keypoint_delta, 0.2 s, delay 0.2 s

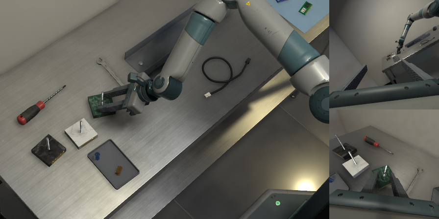R -13 1514 940, -70 70 17, 24 0 97, 45. L 430 1255 212, -70 8 71, 68 39 63, 128. Camera 1551, 10 85 52, 99 -12 0

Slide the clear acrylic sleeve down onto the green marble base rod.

R510476498501500500501500500 L500500500500500500500500500
